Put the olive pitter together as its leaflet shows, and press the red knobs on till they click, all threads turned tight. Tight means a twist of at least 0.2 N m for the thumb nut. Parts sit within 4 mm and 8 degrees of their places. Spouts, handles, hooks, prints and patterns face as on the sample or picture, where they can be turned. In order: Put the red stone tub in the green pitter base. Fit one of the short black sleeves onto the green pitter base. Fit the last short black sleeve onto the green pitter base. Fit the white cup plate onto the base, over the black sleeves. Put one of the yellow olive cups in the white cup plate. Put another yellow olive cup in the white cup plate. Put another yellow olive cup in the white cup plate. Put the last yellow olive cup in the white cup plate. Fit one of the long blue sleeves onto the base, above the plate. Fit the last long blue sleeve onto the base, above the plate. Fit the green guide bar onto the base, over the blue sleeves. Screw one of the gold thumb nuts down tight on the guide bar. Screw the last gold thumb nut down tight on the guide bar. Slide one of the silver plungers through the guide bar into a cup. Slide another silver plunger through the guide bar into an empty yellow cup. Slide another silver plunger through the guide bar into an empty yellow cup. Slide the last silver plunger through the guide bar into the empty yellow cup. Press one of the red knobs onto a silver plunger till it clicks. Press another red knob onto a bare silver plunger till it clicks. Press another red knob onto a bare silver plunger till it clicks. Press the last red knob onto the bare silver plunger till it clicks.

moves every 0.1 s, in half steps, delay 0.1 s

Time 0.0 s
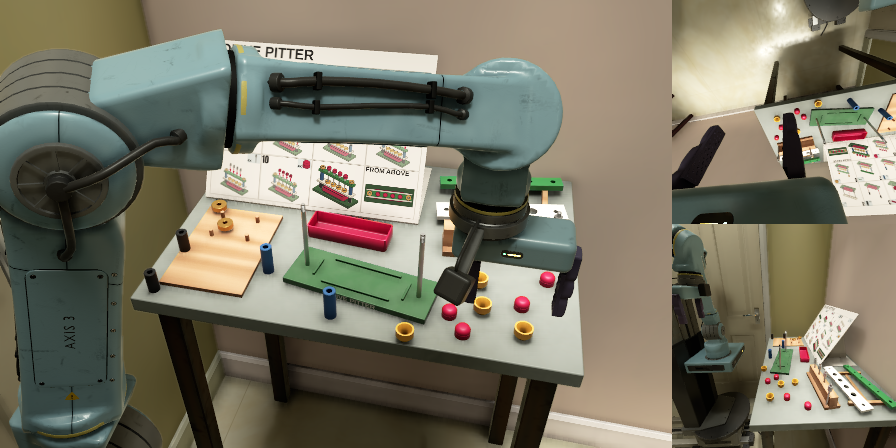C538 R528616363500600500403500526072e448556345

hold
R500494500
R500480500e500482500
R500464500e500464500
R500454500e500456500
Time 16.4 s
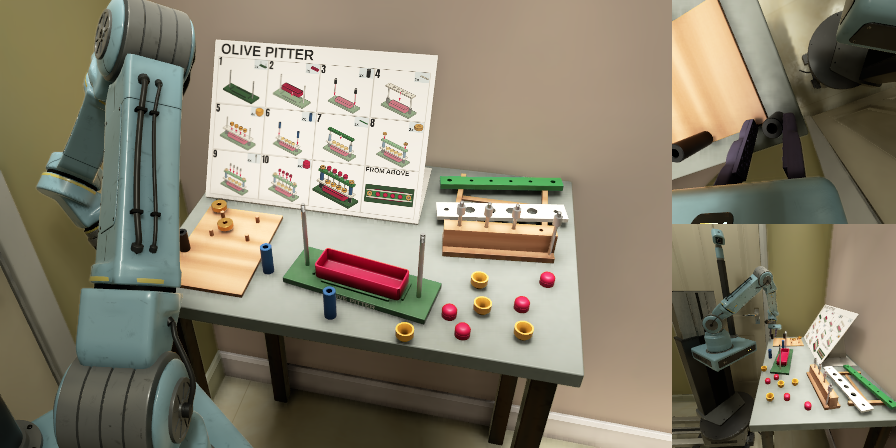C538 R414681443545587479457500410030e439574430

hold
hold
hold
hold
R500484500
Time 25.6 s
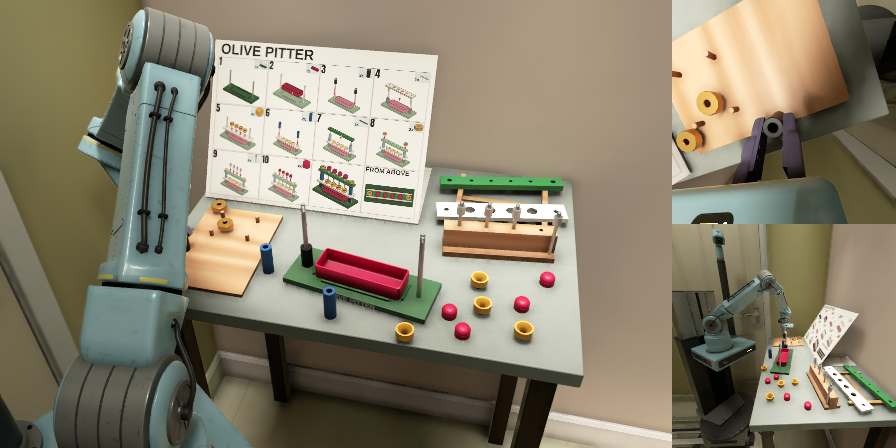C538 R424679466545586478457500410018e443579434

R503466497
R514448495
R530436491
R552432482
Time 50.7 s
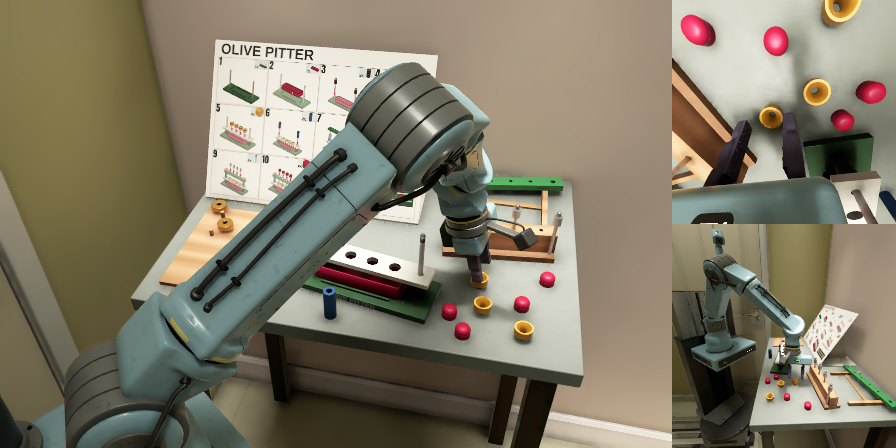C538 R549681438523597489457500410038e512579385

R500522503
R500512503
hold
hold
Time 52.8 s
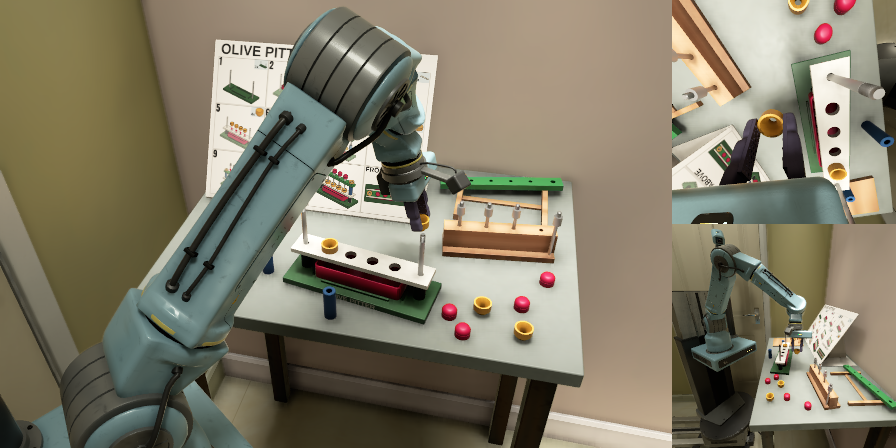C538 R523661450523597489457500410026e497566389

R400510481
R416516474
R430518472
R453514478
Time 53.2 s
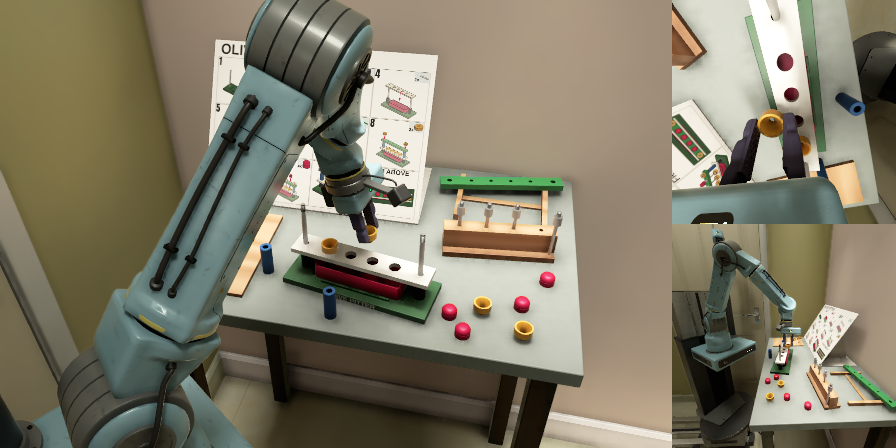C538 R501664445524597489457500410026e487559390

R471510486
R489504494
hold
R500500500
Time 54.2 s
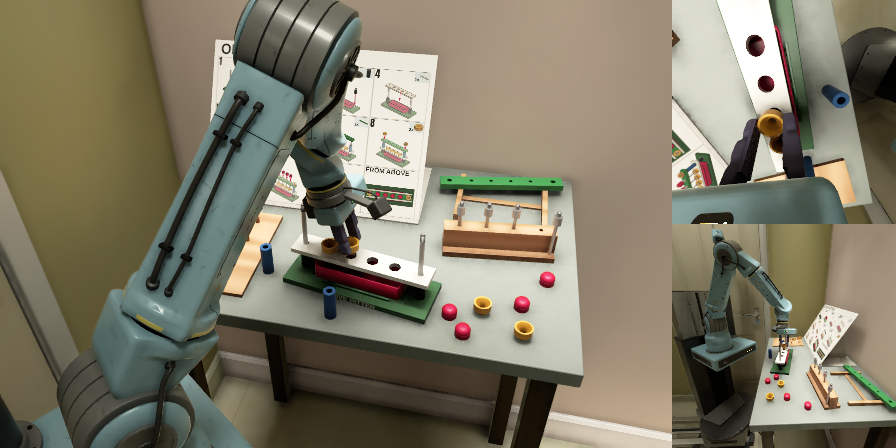C538 R497667443523597489457500410026e486559391

R500512500
R500510500
R500510500
hold
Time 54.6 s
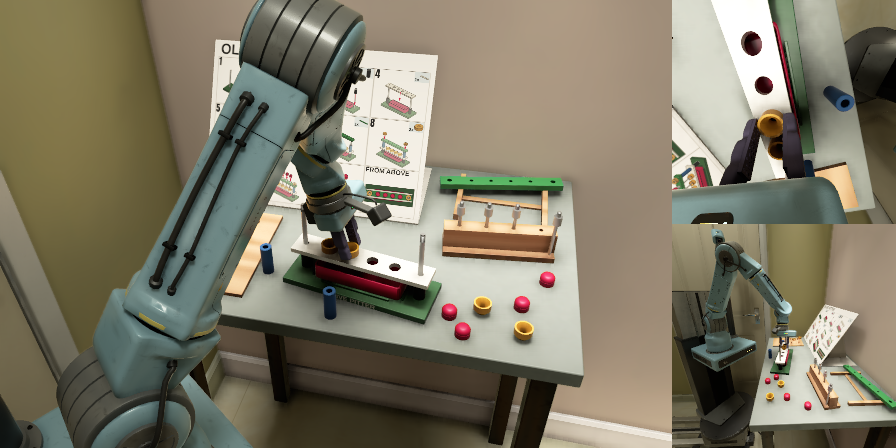C538 R497669443523597489457500410026e487560392

R500502500
R500500500
hold
R500500500500500500508
hold
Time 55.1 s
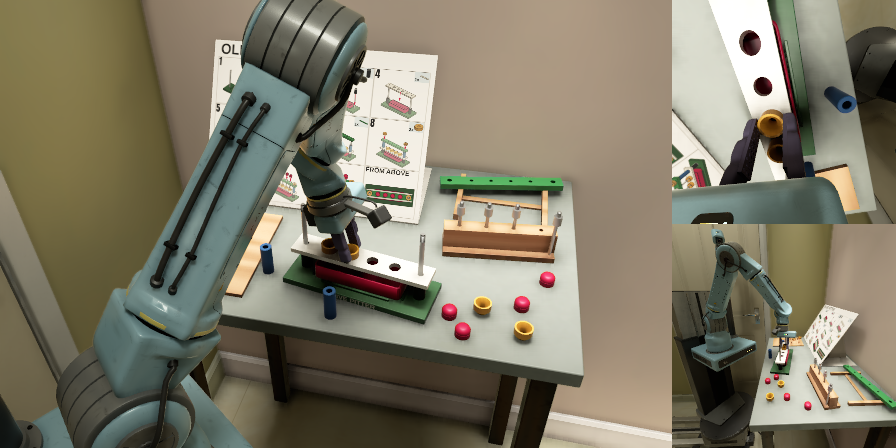C538 R497670443523597489457500410026e487560392

hold
hold
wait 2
R499498499
R499486496
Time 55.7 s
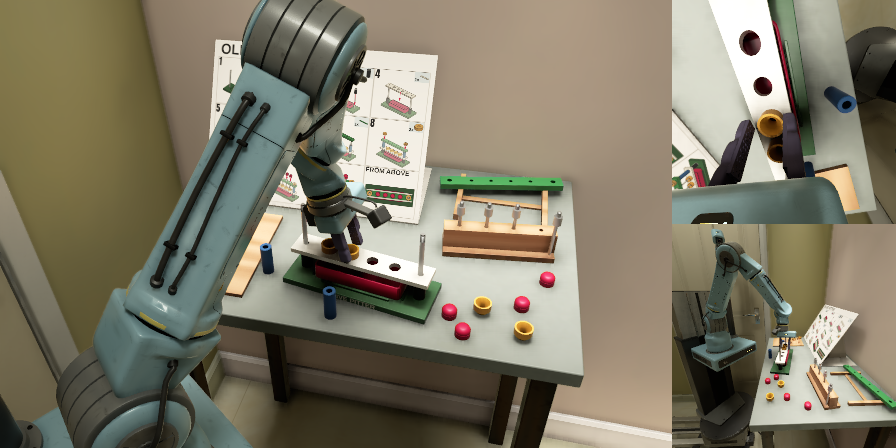C538 R497670443523597489457500410035e487560392

R500474497
R510466502499504499500
R525464507499510496500e499492487
R551472510497520494500
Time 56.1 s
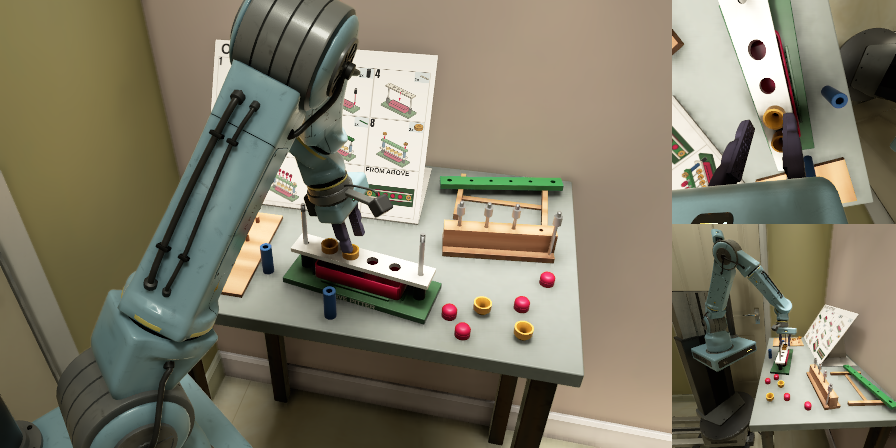C538 R498664443524596488455500411035e485558390

R575480513495530491500
R589484510492534491500
R593480501492538491503
R595480485490542490500
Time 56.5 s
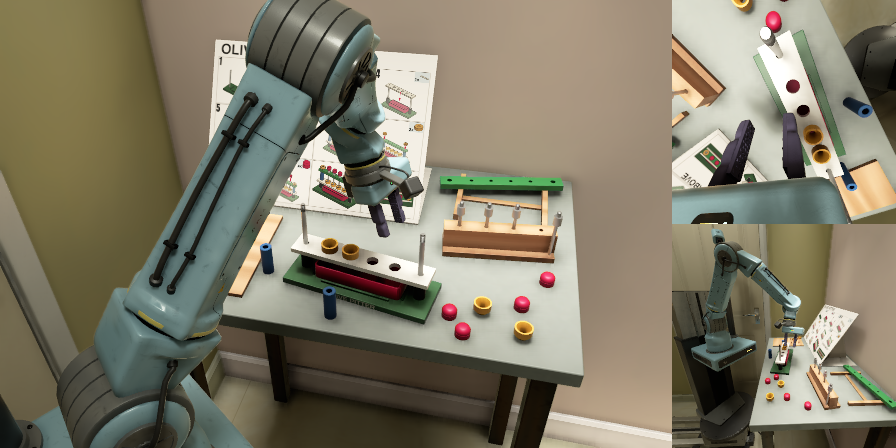C538 R518658444526594476433500426035e490562392

R592482472490542490500
R582504459490538490500
R570534452490534493500
R558558451490530495500e545542507
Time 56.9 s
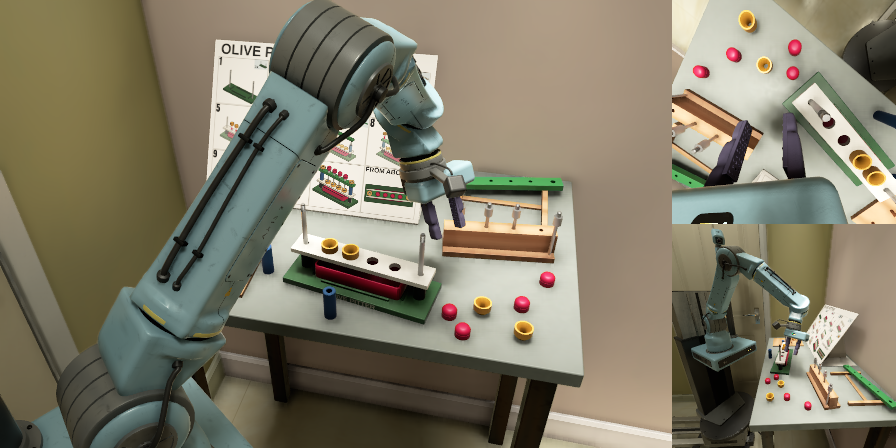C538 R534658437523590464416500446038e494565393

R544568453492524494500e544544506
R531564460493518496500
R524556467496514498500
R519540477499510499500
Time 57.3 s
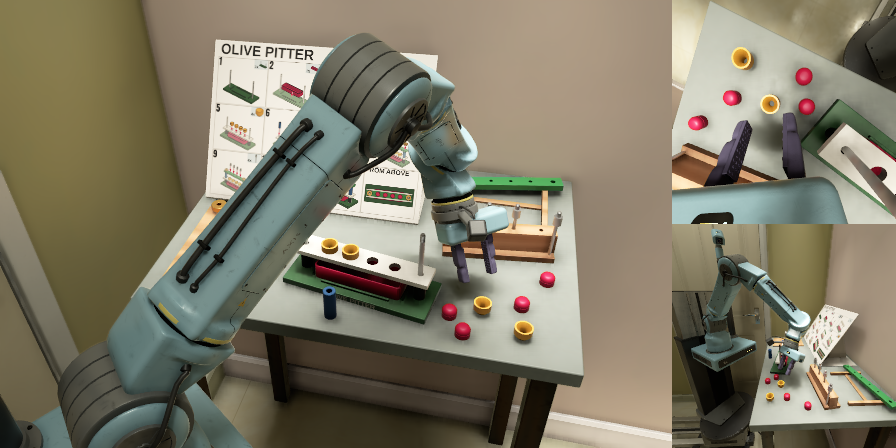C538 R543672428519587455408500462038e503574395

R510526485499508499500
R504512493
hold
hold
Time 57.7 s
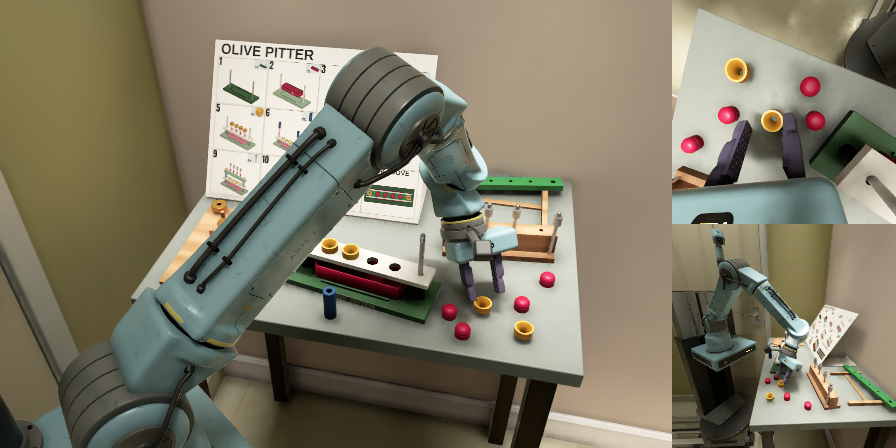C538 R545678424517587453406500467038e506578395

hold
R501512501
R501524501
R504528502
R503522500
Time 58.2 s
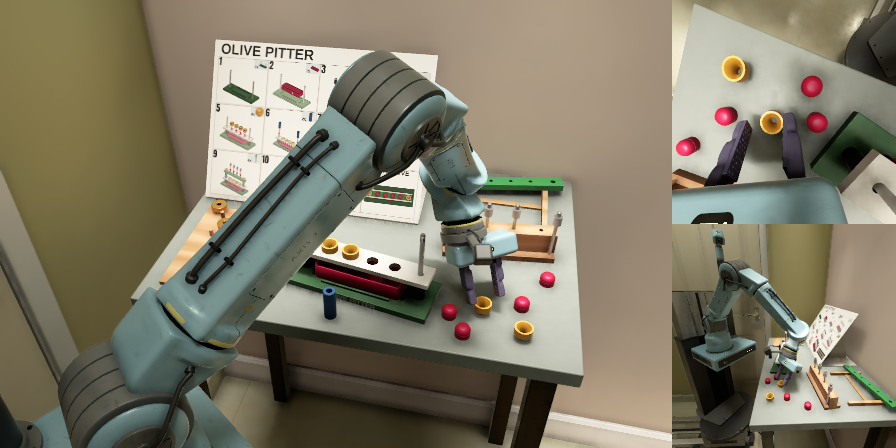C538 R546680425517587453406500466038e507580396

R501512501
hold
hold
R500500500500500500487
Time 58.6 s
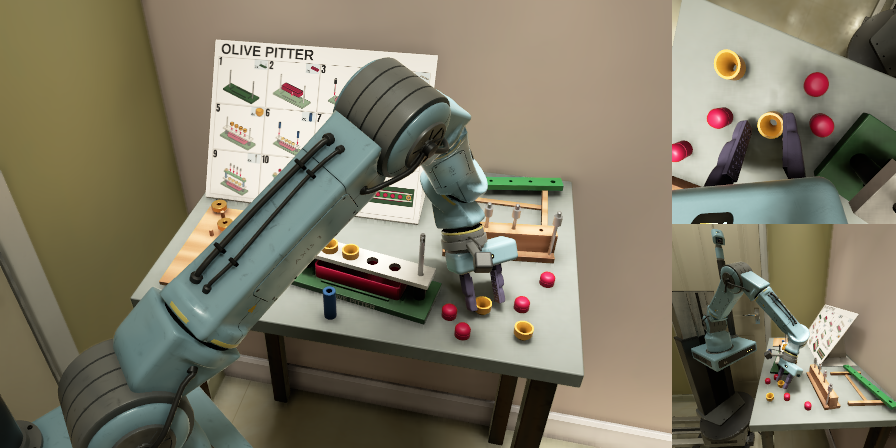C538 R546683425517587453406500466038e508582397

hold
hold
hold
hold
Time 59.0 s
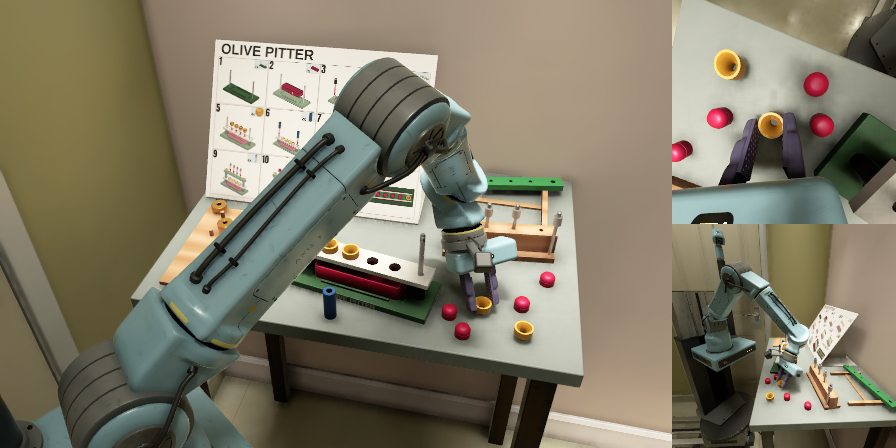C538 R546683425517587453406500466027e508582397

R500500500500500500497
hold
hold
R500486500
R497468506500498500500
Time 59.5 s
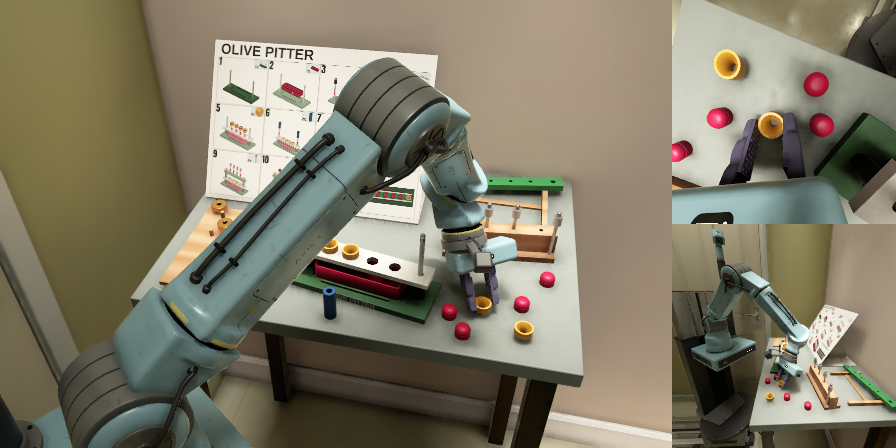C538 R546683425517587453406500466027e508582397

R492450527500492500500
R486440549500486500500
R479436563500480500500
R471438568500474500500
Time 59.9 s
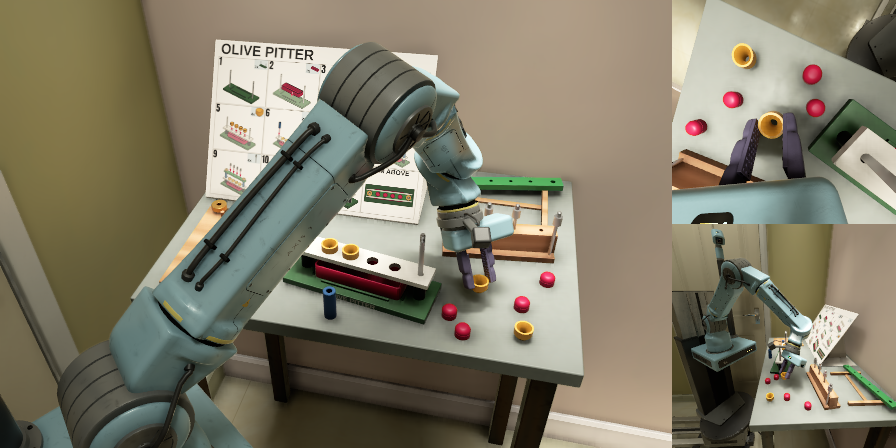C538 R545673430520587454408501461027e503577398

R455448561500468500500e463472513
R436460546500462500500e459466503
R422480518499456499500e455458490
R410498497500454500500e457454483
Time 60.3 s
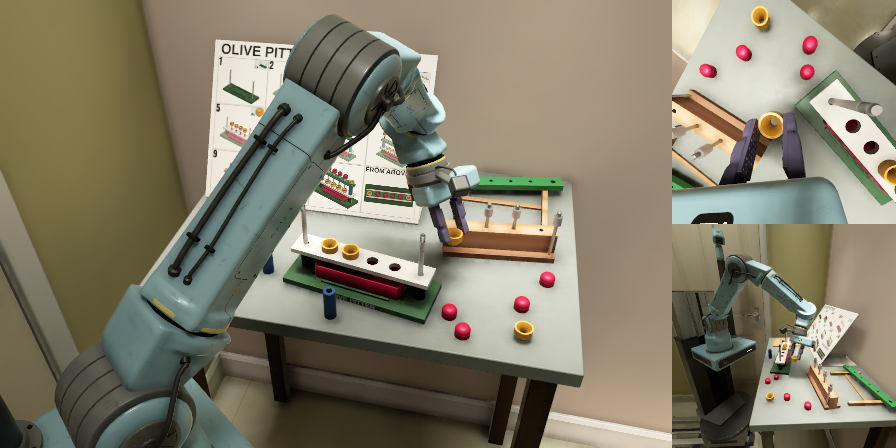C538 R535662443530587460420500440027e495571400

R410510483500456500500e461458479
R416516477500460500500
R431516479500468500500
R444512484500474500500
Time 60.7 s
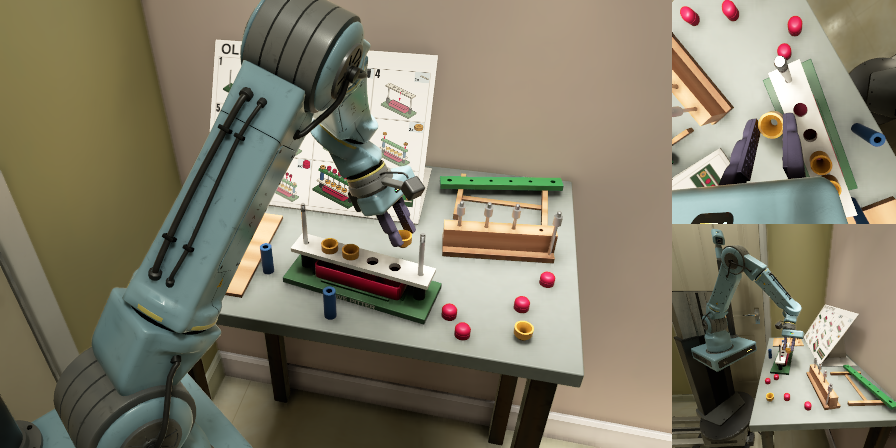C538 R516663441542586472444501417027e486562396

R464510490499484501500
R478506494500490503500
hold
R499500499
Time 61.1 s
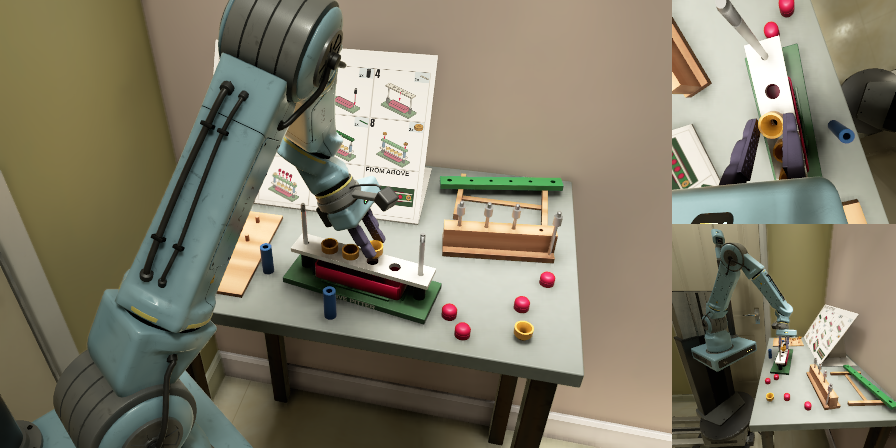C538 R506665439545587478457500410027e482559395

hold
hold
R500500500
R500504500
R500510500
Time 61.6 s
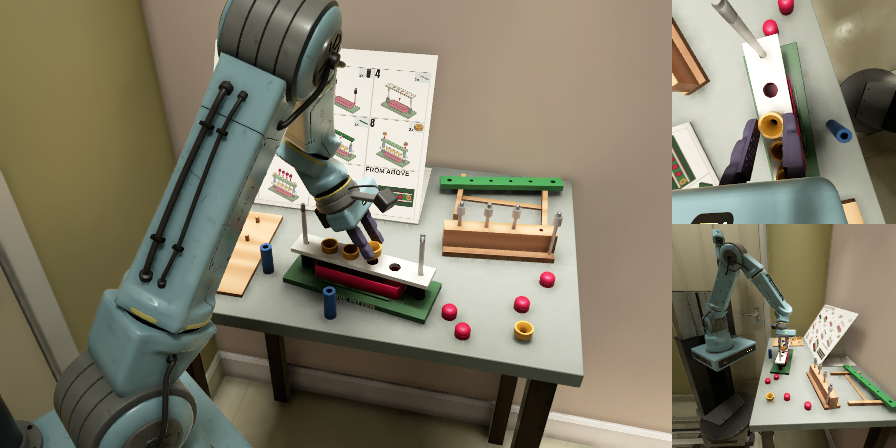C538 R506665438545587479457500410027e482559395

R500512500
R499512501499500499500
R500510500
R500510500
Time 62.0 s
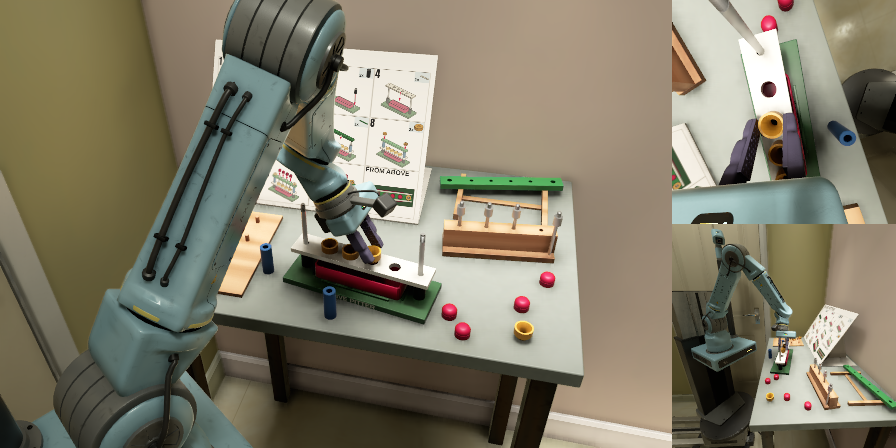C538 R506668439545587478457500410027e482560397

R500510500
R500508500
hold
hold
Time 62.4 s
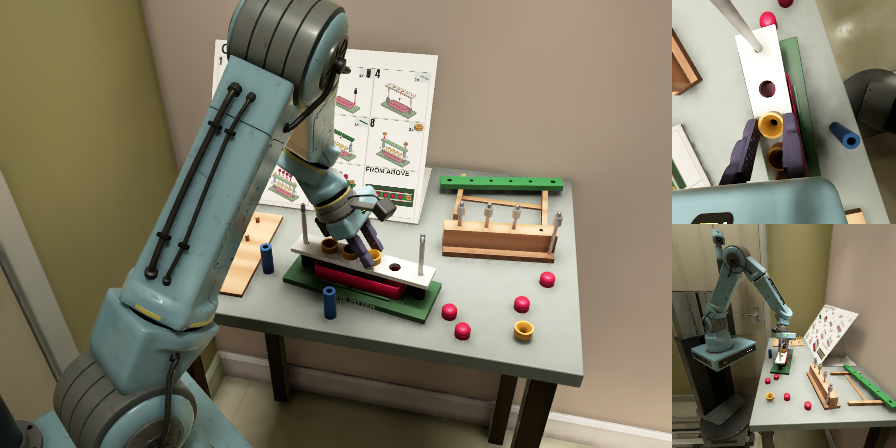C538 R506669439545586478457500410027e483561398

R500500500500500500508
hold
hold
hold
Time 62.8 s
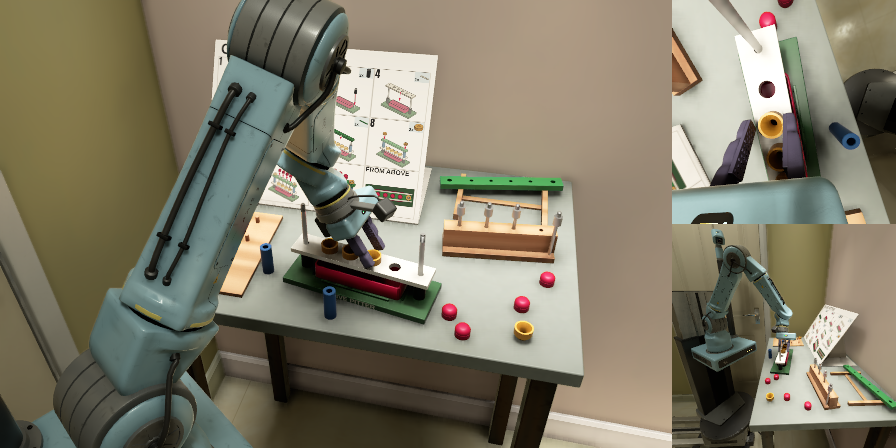C538 R506669439545586478457500410035e483561398

hold
R499500499
R497500497
R497488497
R500472500
